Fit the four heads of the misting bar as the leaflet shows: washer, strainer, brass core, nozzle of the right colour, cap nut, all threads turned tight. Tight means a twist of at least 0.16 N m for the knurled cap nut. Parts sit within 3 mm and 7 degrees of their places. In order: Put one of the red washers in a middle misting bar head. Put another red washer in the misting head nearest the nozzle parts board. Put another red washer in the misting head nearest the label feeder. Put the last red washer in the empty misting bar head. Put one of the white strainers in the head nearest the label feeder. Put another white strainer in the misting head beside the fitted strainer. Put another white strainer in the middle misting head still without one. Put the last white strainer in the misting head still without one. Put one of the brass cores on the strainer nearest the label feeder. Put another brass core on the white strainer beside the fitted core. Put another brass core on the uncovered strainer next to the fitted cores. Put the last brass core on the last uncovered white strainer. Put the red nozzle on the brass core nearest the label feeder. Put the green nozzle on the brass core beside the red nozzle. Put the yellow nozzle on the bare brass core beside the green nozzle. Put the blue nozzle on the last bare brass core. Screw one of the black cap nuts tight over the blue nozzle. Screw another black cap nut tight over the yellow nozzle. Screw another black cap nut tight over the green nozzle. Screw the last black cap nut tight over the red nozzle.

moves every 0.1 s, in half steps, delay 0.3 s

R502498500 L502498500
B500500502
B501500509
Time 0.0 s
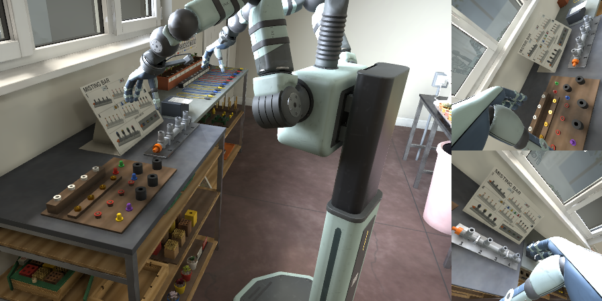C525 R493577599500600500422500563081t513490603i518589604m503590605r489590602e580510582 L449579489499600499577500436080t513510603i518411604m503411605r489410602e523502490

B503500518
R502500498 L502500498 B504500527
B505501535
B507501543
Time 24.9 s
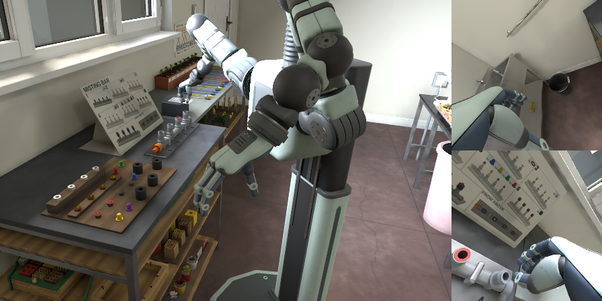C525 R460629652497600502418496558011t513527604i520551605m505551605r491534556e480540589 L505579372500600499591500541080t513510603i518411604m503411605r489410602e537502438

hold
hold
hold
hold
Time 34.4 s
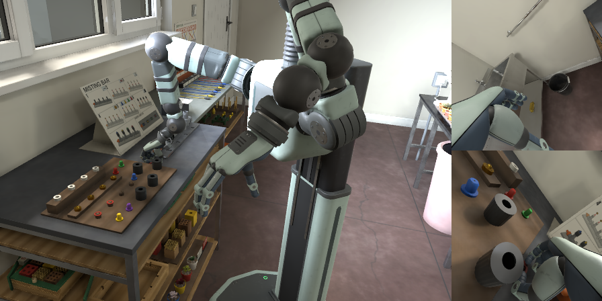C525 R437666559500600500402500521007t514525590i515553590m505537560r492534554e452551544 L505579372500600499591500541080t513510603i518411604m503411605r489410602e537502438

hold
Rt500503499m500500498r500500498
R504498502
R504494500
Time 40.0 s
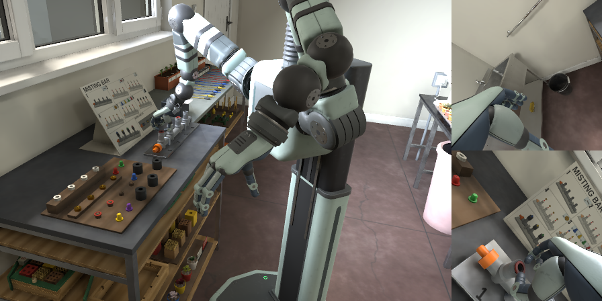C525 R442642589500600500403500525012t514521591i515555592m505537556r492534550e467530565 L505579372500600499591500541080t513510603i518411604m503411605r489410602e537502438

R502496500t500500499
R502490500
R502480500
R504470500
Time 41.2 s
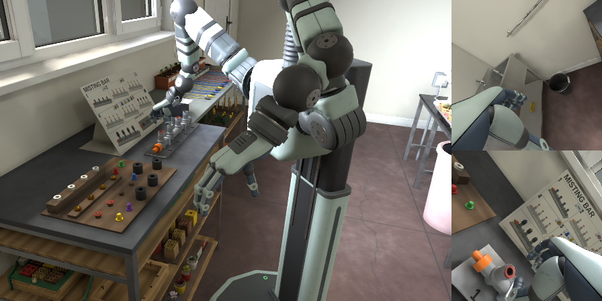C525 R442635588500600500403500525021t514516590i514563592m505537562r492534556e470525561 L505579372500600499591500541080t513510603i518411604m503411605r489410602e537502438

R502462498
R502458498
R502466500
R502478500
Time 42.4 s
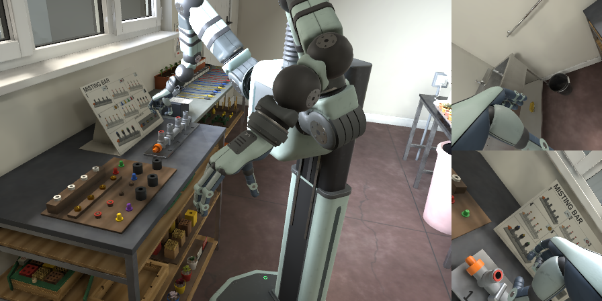C525 R442625589500600500403500525021t514516590i514563592m505537562r492534556e474518556 L505579372500600499591500541080t513510603i518411604m503411605r489410602e537502438

Rt500498503i500503504m500500504
Rt500492510i501511511m499503519
Rt502482513i502521512m499522536
Rt500477509i503522507m500543538
Rt500481503i505512502m501547523
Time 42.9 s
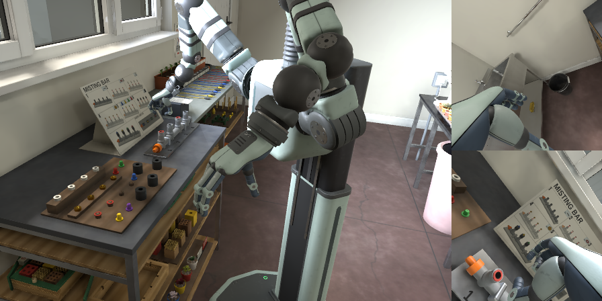C525 R442625589500600500403500525023t514515592i514565594m505537564r492534556e474518556 L505579372500600499591500541080t513510603i518411604m503411605r489410602e537502438

Rt498490500i504504500m501531507
Ri503502500m501516500
Rt499499500m500507500
Rm500504500
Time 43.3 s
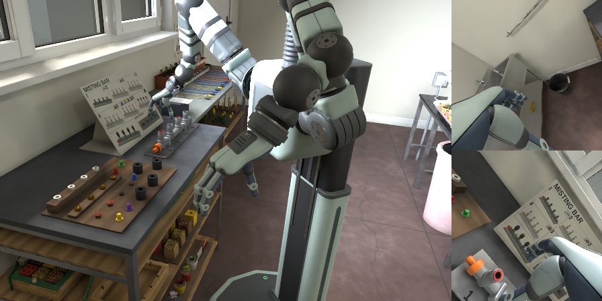C525 R442625589500600500403500525079t514492604i518588605m505579606r492534556e474518556 L505579372500600499591500541080t513510603i518411604m503411605r489410602e537502438

Rt500502501i500498501m500497500
Rt500505501i500495501m500493500
Rt500508501i500492501m500490500
Rt500510501i500490500m500489500
Rt500510501i500490500m500489500
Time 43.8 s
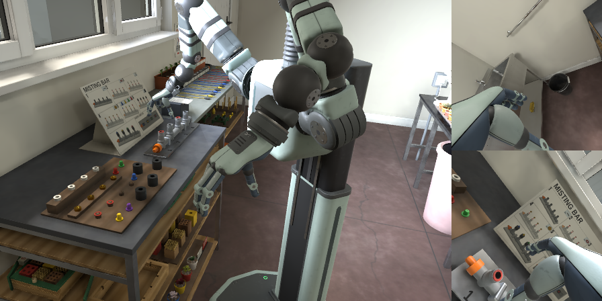C525 R442625589500600500403500525081t513490603i520589604m505589605r492534556e474518556 L505579372500600499591500541080t513510603i518411604m503411605r489410602e537502438

Rt500507500i500490500m500489500
Rt500504499i500490500m500489500
Rt500503498i500489500m500493500
Rt500506499i500496500m500495500
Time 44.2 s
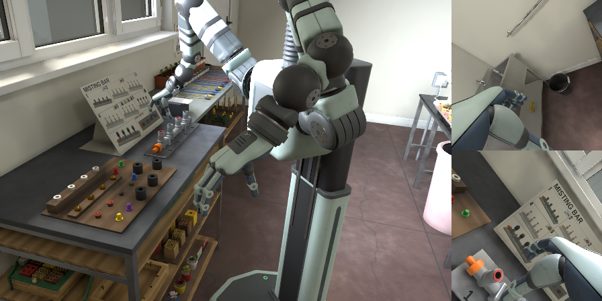C525 R442625589500600500403500525064t513500606i520577605m505576605r492534556e474518556 L505579372500600499591500541080t513510603i518411604m503411605r489410602e537502438

Rt500509500i500496500m500496500
Rt500501500i500499500m500499500
Rt500504500i500495499m500497499r500500499
Rt500501500i500498500m500499500r500501500
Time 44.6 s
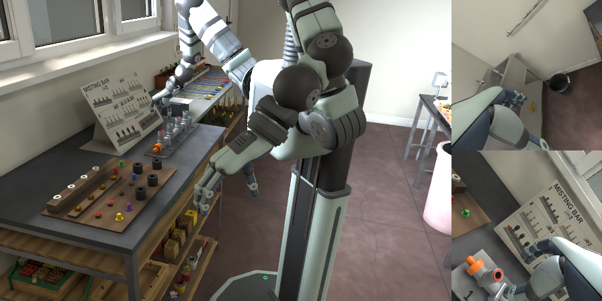C525 R442625589500600500403500525047t513506604i520565606m505565605r492534556e474518556 L505579372500600499591500541080t513510603i518411604m503411605r489410602e537502438

Rt500505500r500501500
Rt500501500r500500501
Rt500505500i500498500m500498500r500500499
Rt500501500i501500500m501500500r500499500
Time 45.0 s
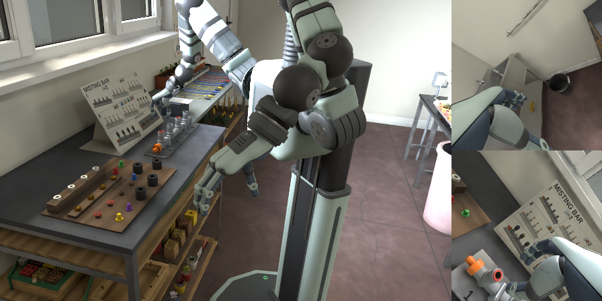C525 R442625589500600500403500525038t513511604i520562605m505562605r492534555e474518556 L505579372500600499591500541080t513510603i518411604m503411605r489410602e537502438

Rt500502500i500499500m500499500
Rt500501500i500501500m500501500
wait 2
R502514496
R500530494
R499540492
R499542492
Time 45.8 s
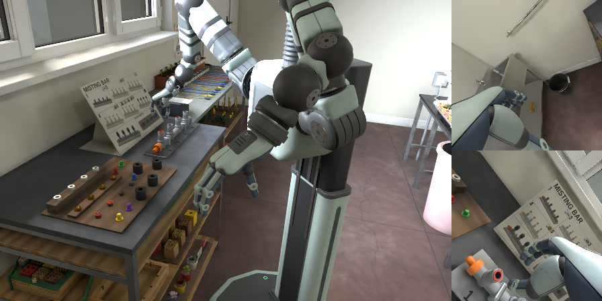C525 R442625589500600500403500525034t513515605i520562605m505562605r492533555e474518556 L505579372500600499591500541080t513510603i518411604m503411605r489410602e537502438

R500538496
R502532498
R504524500
R502514500
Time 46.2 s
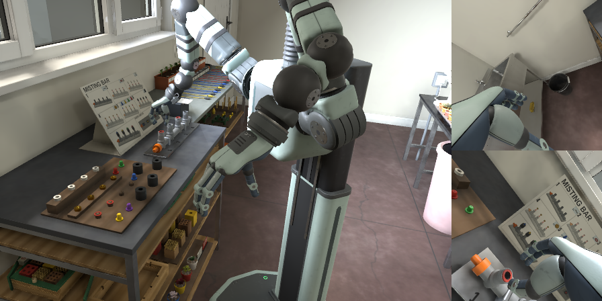C525 R441633587500600500403500525034t513515605i520563605m505562605r492533555e470523559 L505579372500600499591500541080t513510603i518411604m503411605r489410602e537502438

R496508502
R490502505
R488498505
R490496505
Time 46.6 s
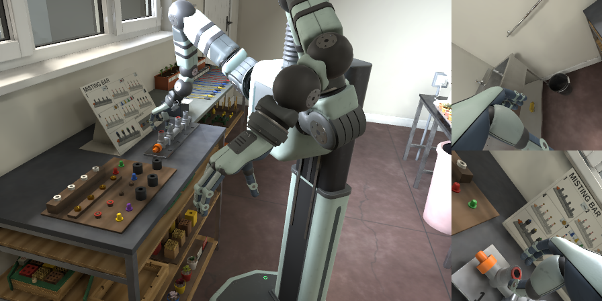C525 R441639587500600500403500525034t513515605i520563605m505562605r492533555e468528562 L505579372500600499591500541080t513510603i518411604m503411605r489410602e537502438

hold
hold
R508494497
R512490495
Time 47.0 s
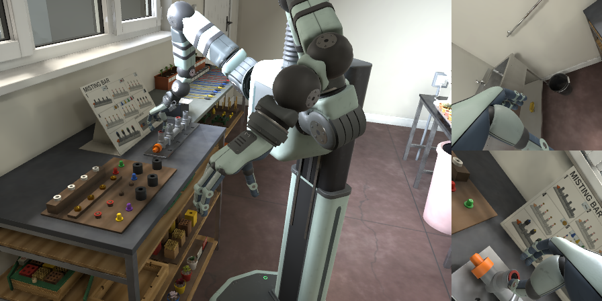C525 R438639588500600500403500525034t513515605i520563605m505562605r492533555e467528562 L505579372500600499591500541080t513510603i518411604m503411605r489410602e537502438

R518490497
R522494500
R516496501
hold
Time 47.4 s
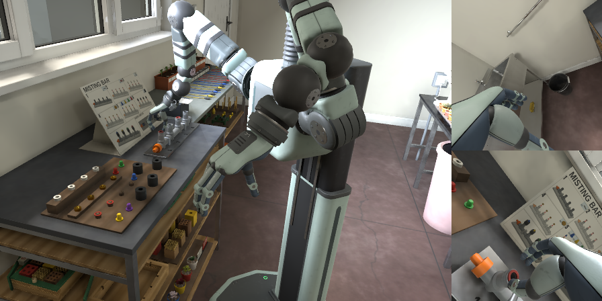C525 R439638588500600500403500525034t513515605i520563605m505562605r492533555e468528562 L505579372500600499591500541080t513510603i518411604m503411605r489410602e537502438

hold
hold
R502486500t500502500i500499500m500499500
R502472496t500507499i500496499m500497499r500501499
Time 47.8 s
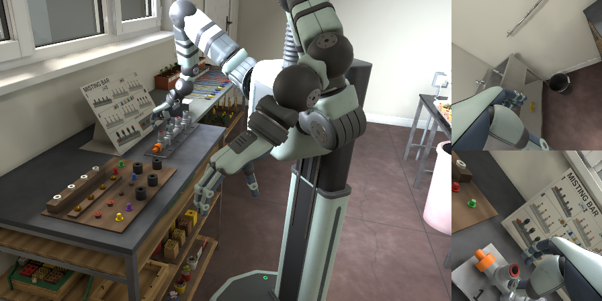C525 R442638588500600500403500525034t513515605i520563605m505562605r492533555e469527563 L505579372500600499591500541080t513510603i518411604m503411605r489410602e537502438

R498462474500496502500t500501500i500499500m500499500r500501500
R492460450500490502500
R484474425500484500500t500498500r500500501e497480436
R481494407500482500500
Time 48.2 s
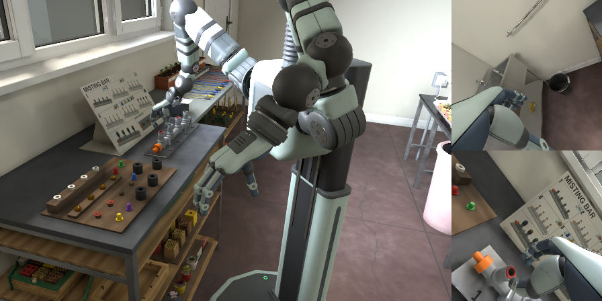C525 R442634587500600500403500524029t513519604i520560605m505561605r492534555e470525561 L505579373500600499591500541080t513510603i518411604m503411605r489410602e537502438

R480504399500480502500
R480504399500480502500
R480504401500480502500
R480504401498480502500
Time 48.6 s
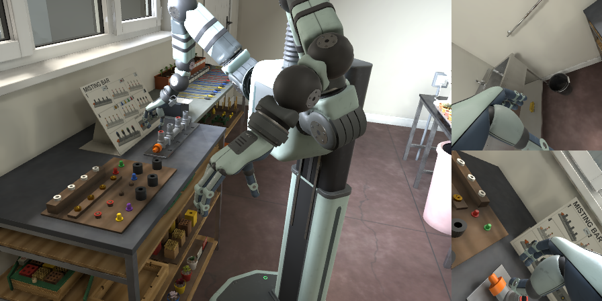C525 R438630570499600500401499512031t513518604i520561605m505561605r492534556e469520548 L505579372500600499591500541080t513510603i518411604m503411605r489410602e537502438

R480508401498480502500
R480510401500480502500
R480512401500480502500
R480514401498480502500
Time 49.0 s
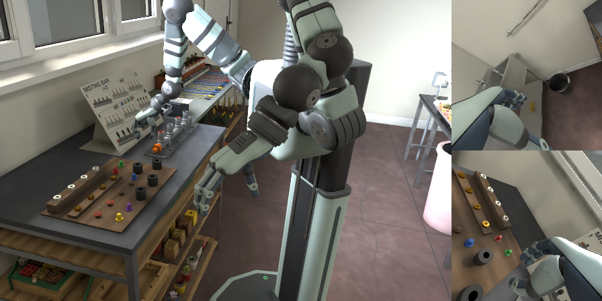C525 R433631547498600500400498497031t513518604i520561605m505561605r492534556e468520533 L505579372500600499591500541080t513510603i518411604m503411605r489410602e537502438

R480518401498480502500
R480520403500480502500e512528425
R480520405500482500500e515530431
R480522405498482500500e507524457
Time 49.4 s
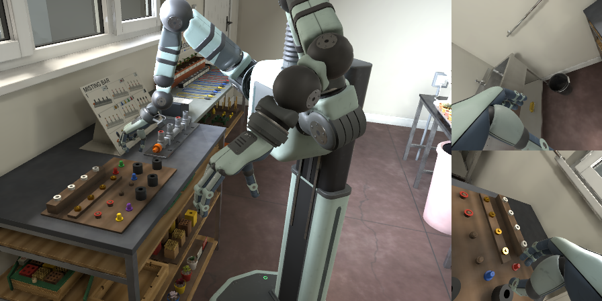C525 R428635525497600500402497481031t513517604i520561605m505561605r492534556e469523516 L505579372500600499591500541080t513510603i518411604m503411605r489410602e537502439

R481524407498480502500e498520478
R481524411500480502500e493520489
R482524419500484500500e489520493
R484524431500486500500e489526489
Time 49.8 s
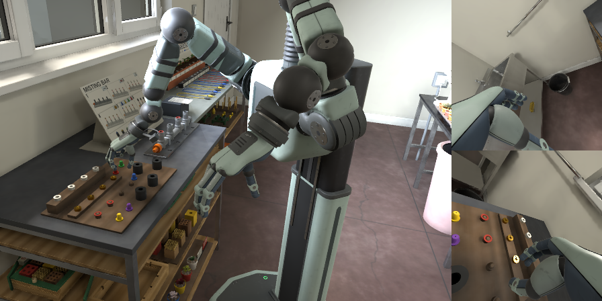C525 R423640503497600499406496467031t513517604i520561605m505561605r492534556e471529502 L505579372500600499591500541080t513510603i518411604m503411605r489410602e537502439

R490528455500490502500
R496532474498494502500
R499528488
R502520498
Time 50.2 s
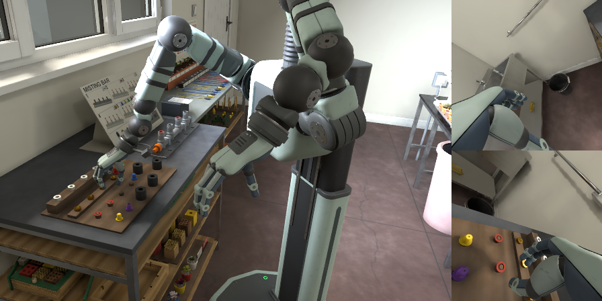C525 R419646486497600499410496456031t513517604i520561605m505561605r492534556e469534500 L505579372500600499591500541080t513510603i518411604m503411605r489410602e537502439

R502510502500500500500
hold
hold
hold
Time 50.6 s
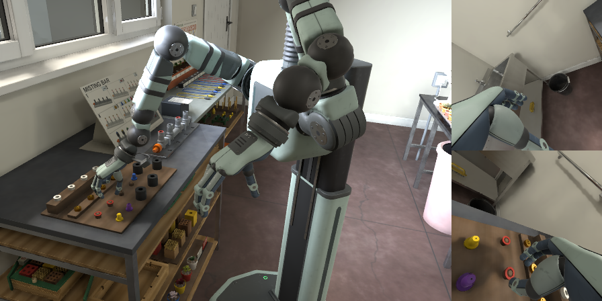C525 R419651484496600498411496455031t513517604i520561605m505561605r492534556e467540498 L505579372500600499591500541080t513510603i518411604m503411605r489410602e537502439

hold
hold
R502498504
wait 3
R500508500
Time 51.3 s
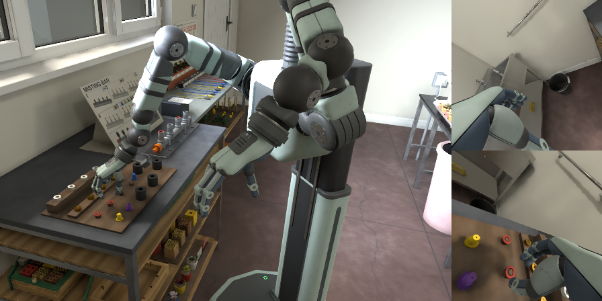C525 R419651484496600498411496455031t513517604i520561605m505561605r492534556e467540498 L505579372500600499591500541080t513510603i518411604m503411605r489410602e537502439

R500518500
R500524500
R500524502
R500518502
R502510502
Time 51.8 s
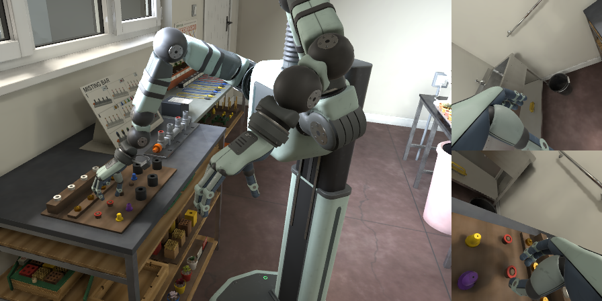C525 R419653484496600498411496455031t513517604i520561605m505561605r492534556e466542498 L505579372500600499591500541080t513510603i518411604m503411605r489410602e537502439

R502504502
hold
hold
Rt500501500i500498500m500498500
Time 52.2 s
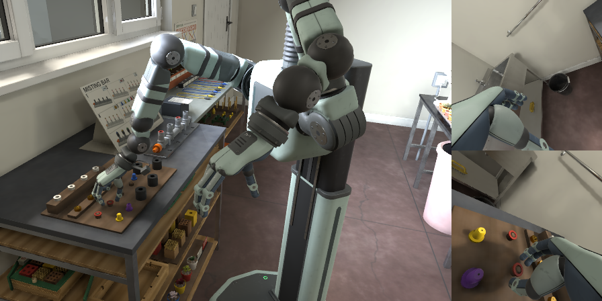C525 R419658484496600498411496455031t513517604i520561605m505561605r492534556e465545498 L505579372500600499591500541080t513510603i518411604m503411605r489410602e537502439

Rt500505500i500495500m500495500
Rt500508500i500494500
Ri500494500m500495500
Rt500503500i500494500m500495500
Rt500503500m500495500
Rt500499500i500499500m500499500
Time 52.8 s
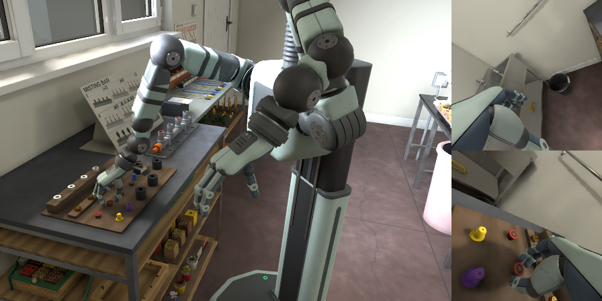C525 R419658484496600498411496455023t513521604i520557606m505557605r492534556e465546498 L505579372500600499591500541080t513510603i518411604m503411605r489410602e537502439

Rt500502499i500499499r500500499
Rr500500498
Rt500504499i500497499m500499499r500500497
Rt500503500
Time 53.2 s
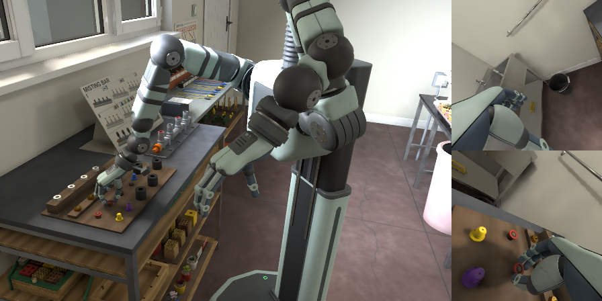C525 R419658484496600498411496455016t513524604i520553606m505552605r492534556e465545498 L505579372500600499591500541080t513510603i518411604m503411605r489410602e537502439

hold
Ri499497500m500499500
hold
Rt501503499
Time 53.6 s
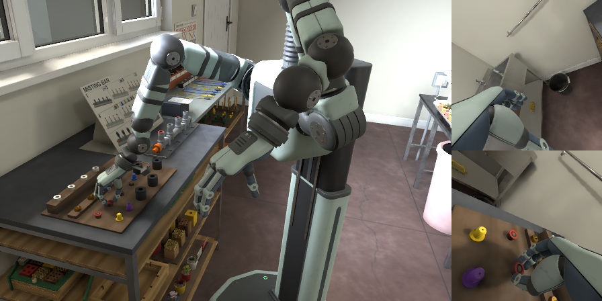C525 R419658484496600498411496455015t513525604i521553605m505553605r492534553e465545498 L505579372500600499591500541080t513510603i518411604m503411605r489410602e537502439

R502498502
R504486502
R504468504
R508452521500504500500
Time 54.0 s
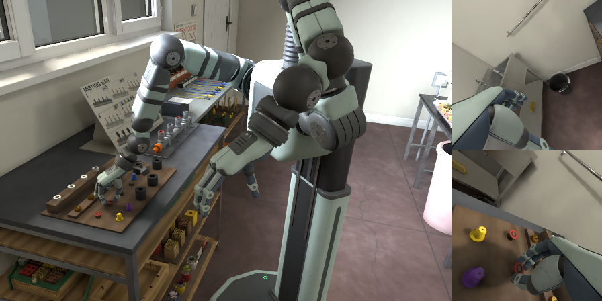C525 R419658484496600498411496455015t512525604i520553606m505552605r492534553e465545498 L505579372500600499591500541080t513510603i518411604m503411605r489410602e537502439

R512444545500508500500
R520456573500514500500
R524472594500518500500
R524480604500518500500
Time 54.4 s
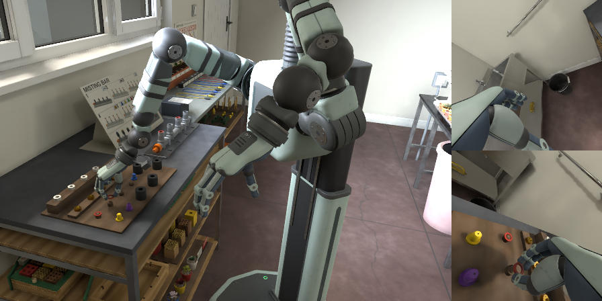C525 R419652486496600498410496456015t513525604i520553606m505552605r492534553e467540499 L505579372500600499591500541080t513510603i518411604m503411605r489410602e537502439

R527482606500518500500
R528482604500520500500
R528480604500520500500
R526482604500520500500e490484571
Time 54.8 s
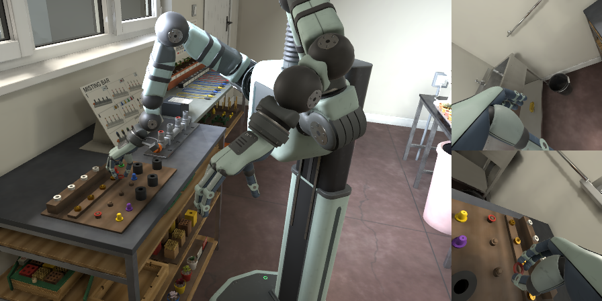C525 R424644505496600499406495467015t513525604i520553606m505552605r492534553e466531508 L505579372500600499591500541080t513510603i518411604m503411605r489410602e537502439

R526482604500520500500e494486577
R528482604500518500500e499484584
R528482604500518498500e507486588
R528482604500520500500
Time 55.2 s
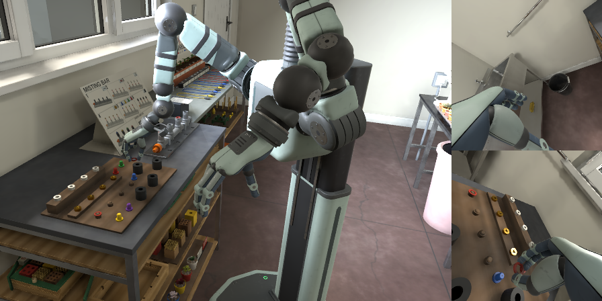C525 R430640528495600499402495482015t513525604i520553606m505552605r492534553e464527523 L505579372500600499591500541080t513510603i518411604m503411605r489410602e537502438

R528482604500520500500
R528482604502520500500
R528484602502520500500
R528484602500518500500
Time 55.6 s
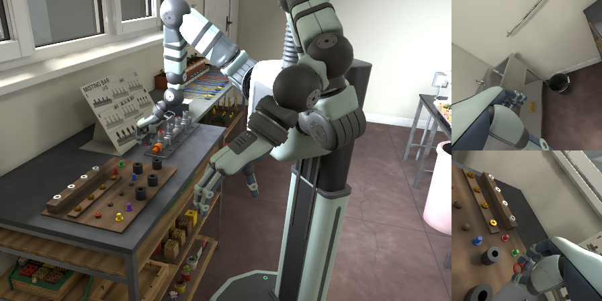C525 R435637551495600500400495496015t513525604i520553606m505552605r492534553e466524543 L505579372500600499591500541080t513510603i518411604m503411605r489410602e537502438

R528486602500518500500
R528488604500520500500
R526488602500520500500
R526488602502520500500
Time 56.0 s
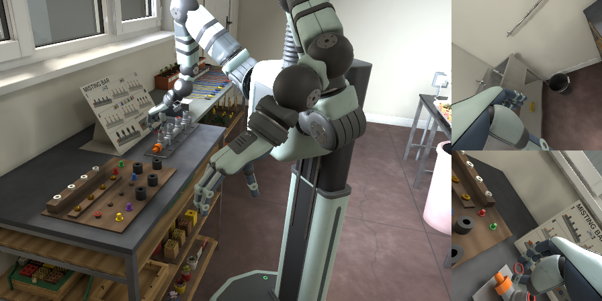C525 R441633574496600500401496511015t513525604i520553606m505552605r492534553e471522559 L505579372500600499591500541080t513510603i518411604m503411605r489410602e537502438

R528488602502520500500
R528490602502520500500
R528490602500520500500
R528490604500520500500
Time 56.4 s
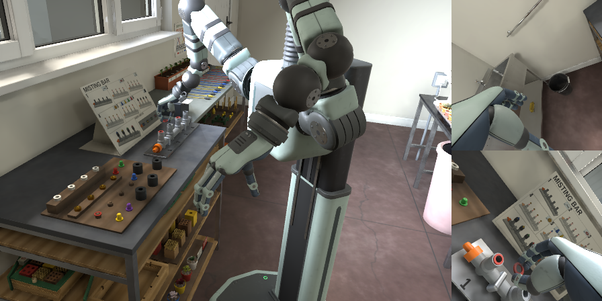C525 R446631597496600501404496526015t513525604i520553606m505552605r492534553e476523569 L505579372500600499591500541080t513510603i518411604m503411605r489410602e537502438

R528490604502520500500e496532530
R528490602502518502500e497536532
R528492598500518502500
R525492590500518500500
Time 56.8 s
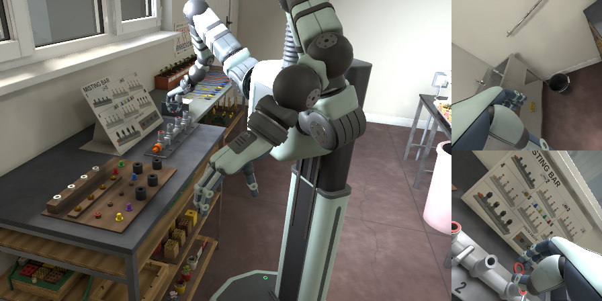C525 R452629621497600501409496540015t513525604i520553606m505552605r492534553e479527577 L505579372500600499591500541080t513510603i518411604m503411605r489410602e537502438

R522494580502516500500e502538528
R519506561502512500500e498540524
R513520541500508500500
R508524521
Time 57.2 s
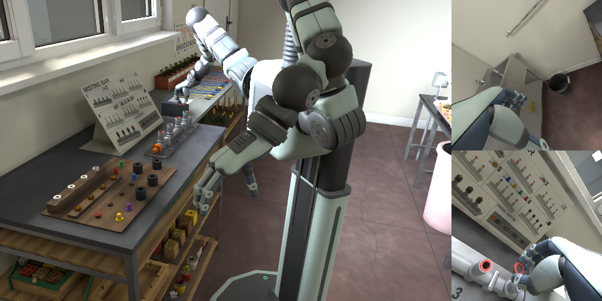C525 R458627643496600502415496553015t513525604i520553606m505552605r492534553e481534585 L505579372500600499591500541080t513510603i518411604m503411605r489410602e537502438

R505520508
R502510500
hold
hold
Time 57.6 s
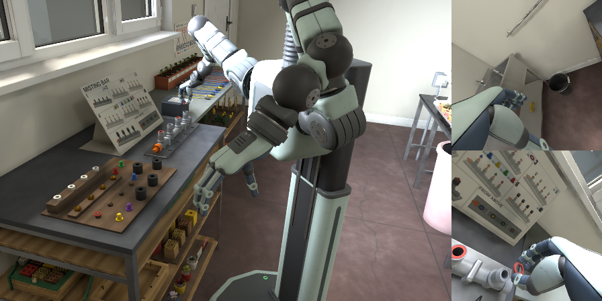C525 R460631653497600502419496558015t513525604i520553606m505552605r492534553e481541590 L505579372500600499591500541080t513510603i518411604m503411605r489410602e537502438

hold
hold
hold
hold
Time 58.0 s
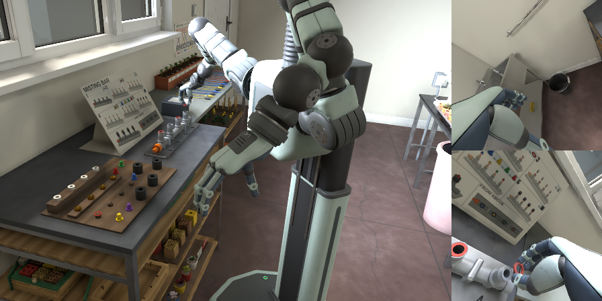C525 R460633653497600502419496558015t513525604i520553606m505552605r492534553e481542591 L505579372500600499591500541080t513510603i518411604m503411605r489410602e537502438

hold
R502496498
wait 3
R504508500
R504518502
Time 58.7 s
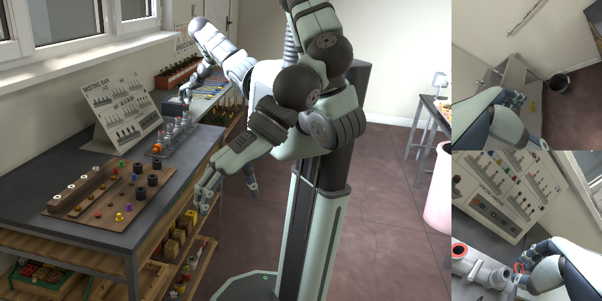C525 R460632653497600502419496558015t513525604i520553606m505552605r492534553e481542591 L505579372500600499591500541080t513510603i518411604m503411605r489410602e537502438

R502524502
R502526500
R504520500
R504512500
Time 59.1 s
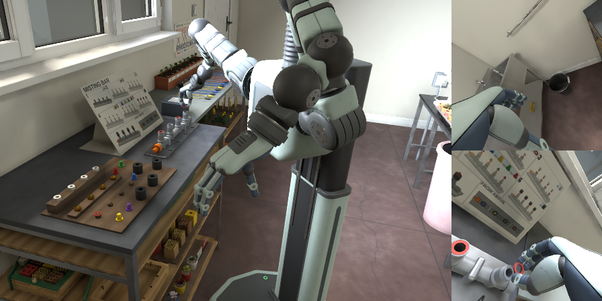C525 R460635653497600502419496558015t513525604i520553606m505552605r492534553e482543592 L505579372500600499591500541080t513510603i518411604m503411605r489410602e537502438

hold
R502500498
hold
hold
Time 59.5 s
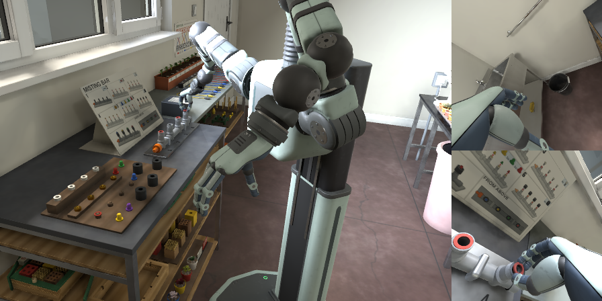C525 R460639653497600502419496558015t513525604i520553606m505552605r492534553e482546593 L505579372500600499591500541080t513510603i518411604m503411605r489410602e537502438

Rt501502500
R502498500500498500500t500501500i500499500
Rt500499500i500501500
Rm500501500
Rt500499500i500501500m500502500
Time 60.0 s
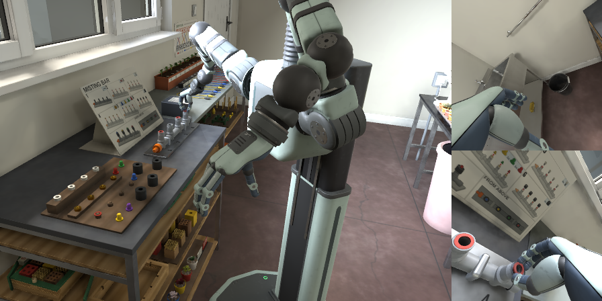C525 R460640653497600502419496558015t513524604i520553606m505552605r492534553e482546593 L505579372500600499591500541080t513510603i518411604m503411605r489410602e537502438

Rt500499500i500502500
Rt500497500i500503500m500504500
Rt500493500i500508499m500507500r500500501
Rt500493500i500508499m500508500r500500502
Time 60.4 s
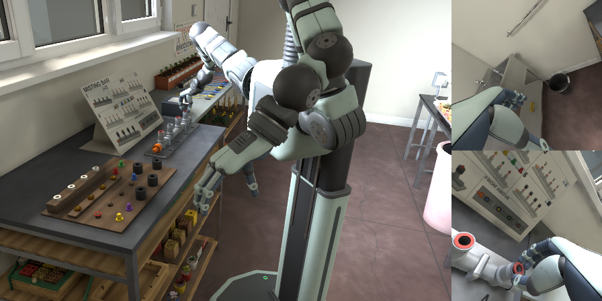C525 R460640653497600502418496557018t513523604i520554606m505553605r492534553e482546593 L505579372500600499591500541080t513510603i518411604m503411605r489410602e537502438

hold
Rt500498500i500502500m500503501
R502496498t500501500i500499500m500500501r500500501
R502484498i500498500
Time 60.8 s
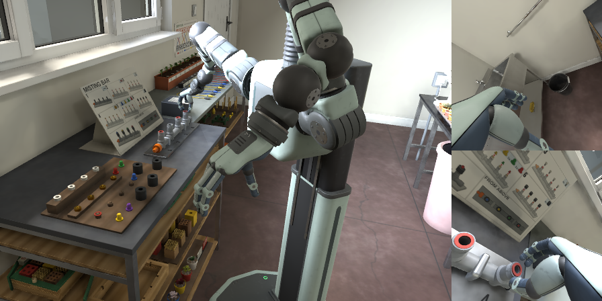C525 R460640653497600502418496558031t513517604i520562605m505560605r492534554e482546593 L505579372500600499591500541080t513510603i518411604m503411605r489410602e537502438

R502470494502498502500m500499500
R496460474502494502500
R490456451500490500500
R484472427500486500500
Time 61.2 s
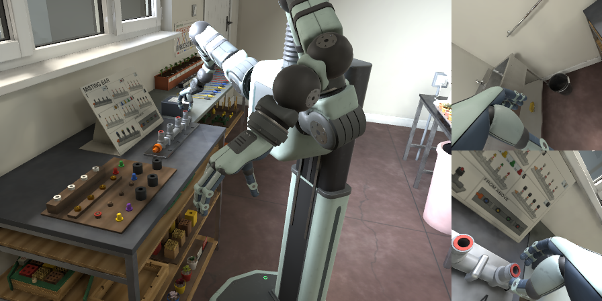C525 R460637653497600502418496557032t513517604i520562605m505562606r492534555e482546593 L505579372500600499591500541080t513510603i518411604m503411605r489410602e537502438

R479492407500484500500
R476500400498482500500
R476500400498482500500
R478502401500482500500
